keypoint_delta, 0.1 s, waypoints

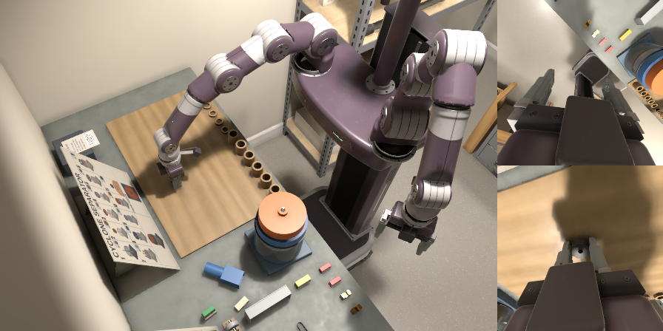R -237 1285 819, -1 100 0, -47 0 88, 35. L 383 992 464, 0 100 -1, -90 0 44, 94. Base. Camera 1313, 1 82 57, 100 -1 0

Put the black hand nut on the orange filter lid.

R515472490484500531517500469 L501500500499500500499501498 B500500500
